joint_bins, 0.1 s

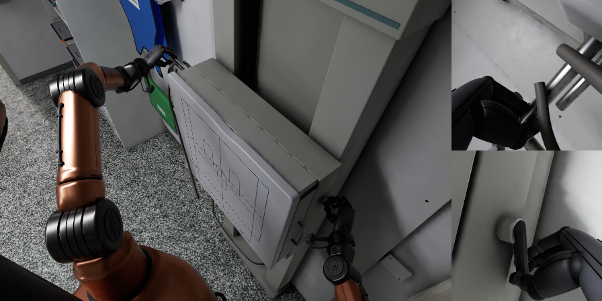R joints 50 88 58 97 -56 -16 -11, 606 -26 1302, 34 75 -57, 82 6 57, 8, tips 12 29 103, 18 48 105, 1 52 105, -10 38 100. L joints 61 46 1 67 111 62 -140, 511 675 1456, 84 10 -54, -54 -7 -84, 0, tips 14 -31 103, 17 -40 104, 4 -37 104, -10 -37 102. Torso joints 534. Camera 128 -193 2081, 35 51 -78, 81 -59 -2

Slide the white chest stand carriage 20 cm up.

122 116 119 132 148 129 132 0 128 128 128 128 128 128 128 128 128 128 128 128 128 128 128 128 128 128 128 0 128 128 128 128 128 128 128 128 128 128 128 128 128
